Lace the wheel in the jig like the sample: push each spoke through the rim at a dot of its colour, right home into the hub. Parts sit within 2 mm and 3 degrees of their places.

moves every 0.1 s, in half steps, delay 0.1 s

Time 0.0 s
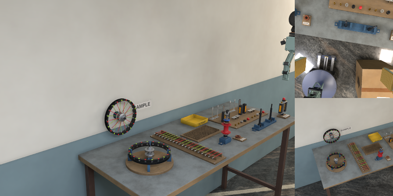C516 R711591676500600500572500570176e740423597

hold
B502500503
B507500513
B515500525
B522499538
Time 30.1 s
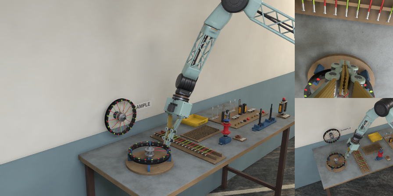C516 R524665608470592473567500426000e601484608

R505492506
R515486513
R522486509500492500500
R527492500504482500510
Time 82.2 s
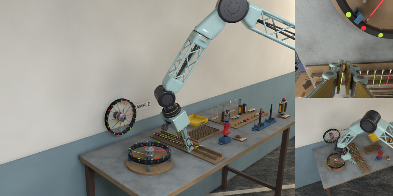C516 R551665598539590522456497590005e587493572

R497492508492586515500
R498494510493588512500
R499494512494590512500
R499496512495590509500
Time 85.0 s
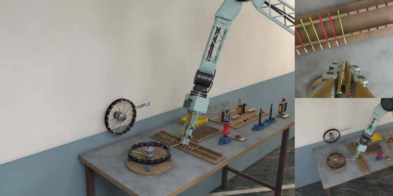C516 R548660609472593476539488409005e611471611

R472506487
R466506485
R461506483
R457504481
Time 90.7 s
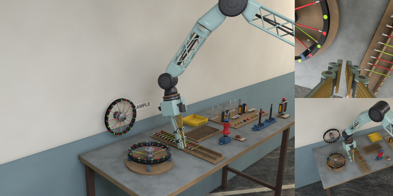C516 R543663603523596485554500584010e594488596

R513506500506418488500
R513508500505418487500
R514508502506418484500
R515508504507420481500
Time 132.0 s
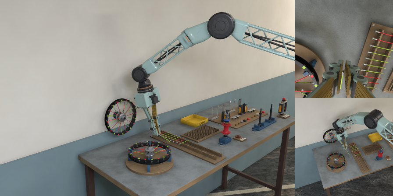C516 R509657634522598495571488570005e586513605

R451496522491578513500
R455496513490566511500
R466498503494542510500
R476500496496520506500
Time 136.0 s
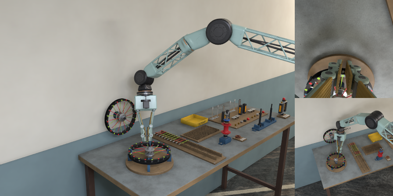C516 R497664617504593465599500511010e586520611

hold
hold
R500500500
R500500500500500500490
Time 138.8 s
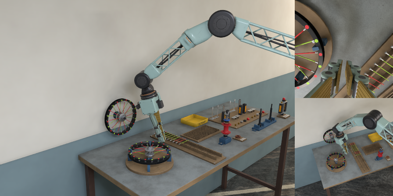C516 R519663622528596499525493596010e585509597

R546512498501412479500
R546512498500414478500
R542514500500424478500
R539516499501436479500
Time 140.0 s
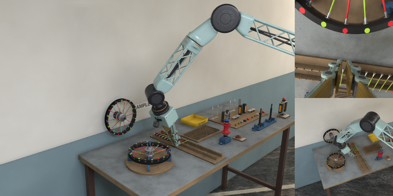C516 R537668623535588532432500573010e583504582

R502518504
R504522505
R506518504
R507510505
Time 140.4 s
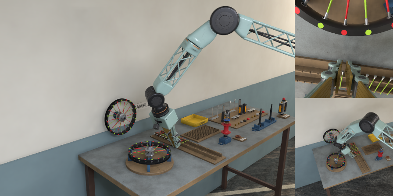C516 R537672623535588532432500573010e582507582

R505504506
R505500506
hold
hold
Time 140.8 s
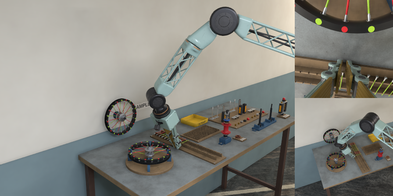C516 R538673625535588532432500573010e582507583

hold
R500500500500500500490
hold
hold
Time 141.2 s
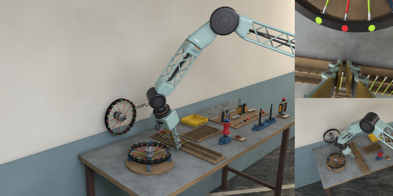C516 R538673625535588532432500573006e582507583

hold
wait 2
R495498494
R488492488
R480478481500502500500
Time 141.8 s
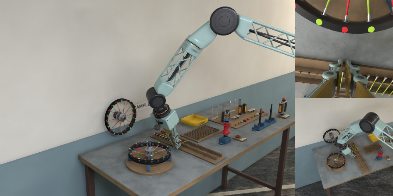C516 R538673624535588532432500573005e582507583

R469464477499506503500
R446458489501522511500
R421460507502538519500
R402466523501556526500
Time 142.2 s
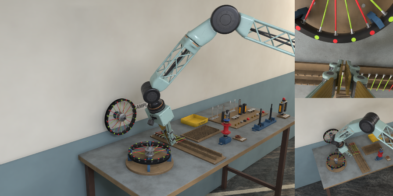C516 R528665621533590529441496580005e583505581

R390468529502568532500
R382468532500572536500
R378470532498572537500
R379472530495572536500
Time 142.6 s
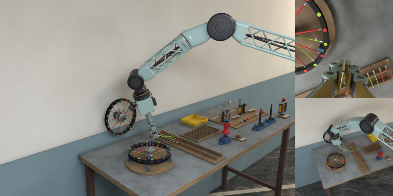C516 R505657626525595515489487599005e581513589

R382476526492572535500
R390478515489570532500
R400482504486568531500
R414488488486560527500
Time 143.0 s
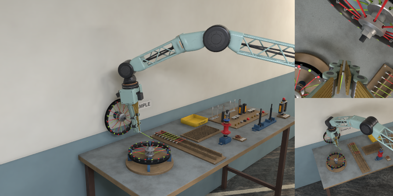C516 R481651630509600501542495590005e580527598

R432494475486550522500
R454504469491532518500
R477508471494516512500
R491506482496506506500
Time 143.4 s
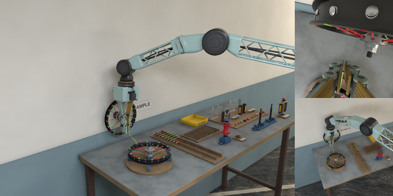C516 R468651625496600492568509573005e579531600

R497502495
hold
hold
hold
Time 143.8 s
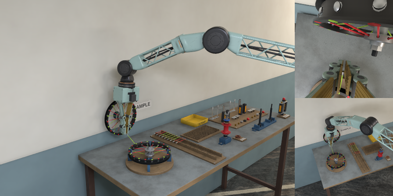C516 R467651623494599491569511572005e580528599

hold
R501500497
R502502495499500498500
R504506494496500497500
R507512492496500495500
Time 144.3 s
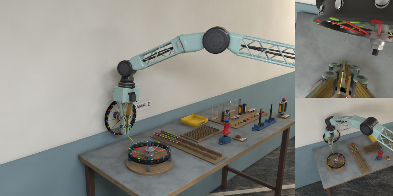C516 R468652623495599491569511572005e580529599

R512518488492500493500
R515522484489500492500
R521528479488500488500
R525528474484500485500
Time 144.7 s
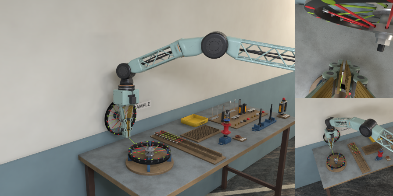C516 R470656620500599485569511571005e579534600

R525526473484500485500
R525526474484500485500
R525518474485500487500
R521514479488500488500
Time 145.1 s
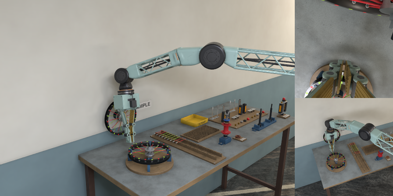C516 R476661614509596475571511570005e577547602

R516510483489500492500
R513508489493500495500
R510504493
R507502492
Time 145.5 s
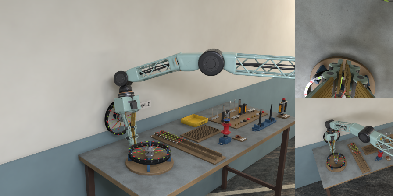C516 R479663611514594469571512569005e577555603

R507500492499500498500
R506500495
hold
R502500499
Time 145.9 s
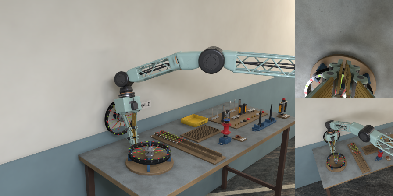C516 R480663609514594469571512569005e577553602

hold
hold
R502500499500500500510
R502500499500500500504
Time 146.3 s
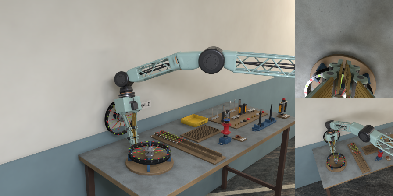C516 R480663610515594469571512569005e577553602

hold
hold
R496500500
R493498508
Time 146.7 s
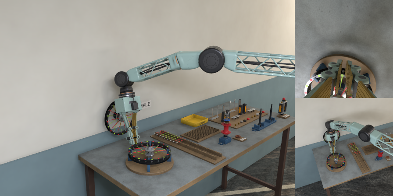C516 R480663610514594469571512569010e577552602

R492498511
R496500506
hold
hold
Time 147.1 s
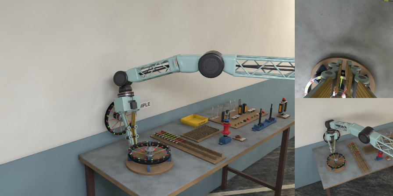C516 R479663611515594469571512569010e577558603

R500500500500500500490
hold
hold
hold
hold
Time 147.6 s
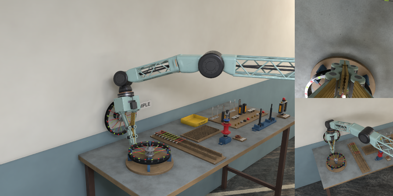C516 R479663611515594469571512569000e577558603

R504502494
R508502489
R507500492
R505498497
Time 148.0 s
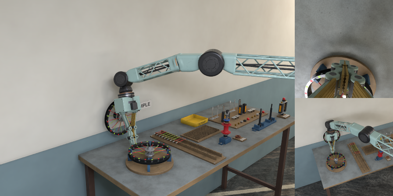C516 R480663610515594469571512569000e577555603

R502500499
hold
hold
R495492507501500502500
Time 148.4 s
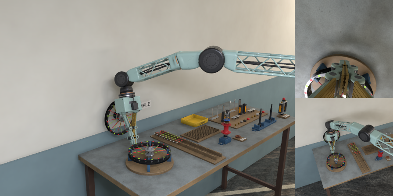C516 R480663609514594469571512569000e577552602

R493486517504498503500
R511488532504494503500
R539496543503486501510
R560498555508468503500
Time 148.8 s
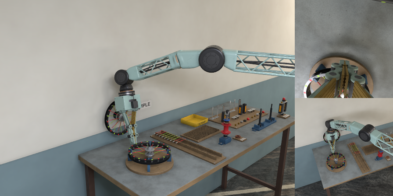C516 R480662613514595471570512571000e577550603

R569500556513450505500
R579502544518434505500
R586504536520424504500
R592504520519418502500
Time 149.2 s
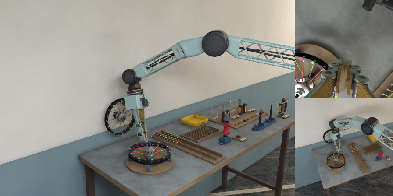C516 R495662624518597483542509590010e581530605

R595504508517414498500
R596506500513410494500
R592508498509410491500
R584512499506418490500
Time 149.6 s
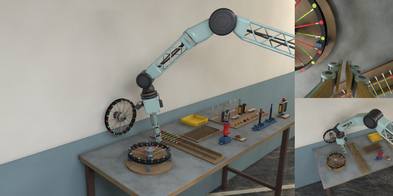C516 R515664627519598505480499598010e586506598

R572512497504430489500
R553512499502454490500
R537510502501476493500
R519506502
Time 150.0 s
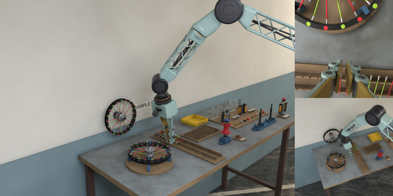C516 R531667627518597517435499576010e590495593

hold
hold
hold
R501510502500500500500
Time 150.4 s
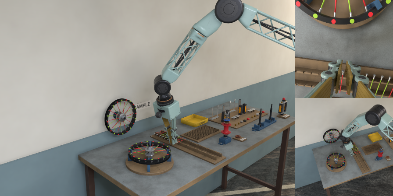C516 R533667627519597518432500573010e590495593

R502520504
R503524507
R505518506
R507510505
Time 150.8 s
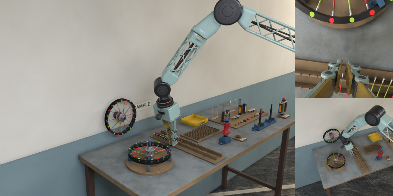C516 R534671628519597518432500573010e589497593

R507504505
R504500505
R504500503
hold
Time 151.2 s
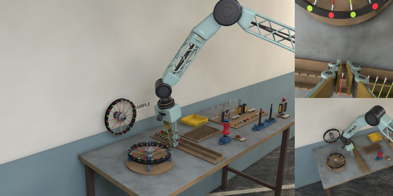C516 R535672629519597518432500573010e589498594

hold
hold
R498500501500500500490
hold
R500500500
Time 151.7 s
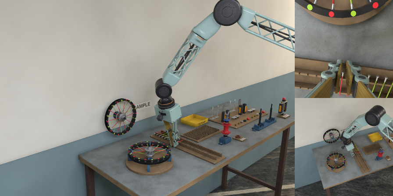C516 R535672629519597518432500573009e589497595

hold
hold
hold
R495496494
R488492488
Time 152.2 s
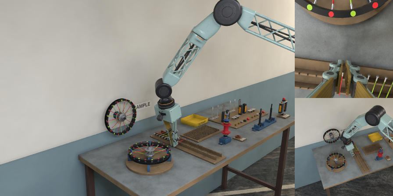C516 R535672629519597518432500573005e589497595

R480478481
R477466471
R490464443
R509472413503500501500
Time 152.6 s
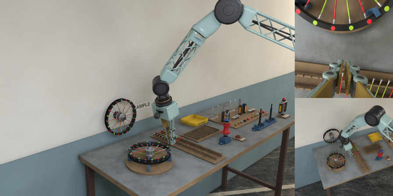C516 R531667624519597518432500573005e589496591

R526482388
R530486374503500501500
R528490369503500501500
R521492368
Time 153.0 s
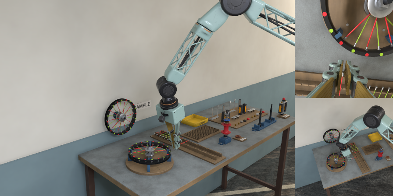C516 R536663599516596521432496573005e591487575

R507496368500502500500
R488498370500502500500
R461498379
R437500388498500501500
